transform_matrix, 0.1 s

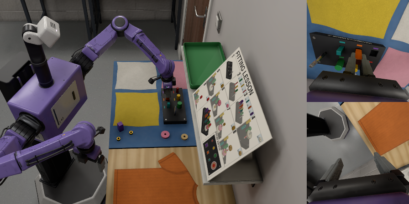R 390 -230 251, -1 0 -100, 100 0 -1, 94. L 496 411 76, 9 4 -99, -43 90 0, 18. Base. Camera 851 -734 1367, -24 61 -75, 93 38 2
right matrix: 0.001 1.000 -0.007 0.390 1.000 -0.001 -0.001 -0.230 -0.001 -0.007 -1.000 0.251; gripper: 0.094
left matrix: -0.900 -0.427 0.091 0.496 -0.424 0.904 0.044 0.411 -0.101 0.001 -0.995 0.076; gripper: 0.018
base: 0.000 0.000 0.000

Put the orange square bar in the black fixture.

left matrix: -0.900 -0.427 0.091 0.497 -0.424 0.904 0.044 0.412 -0.101 0.001 -0.995 0.072; gripper: 0.000
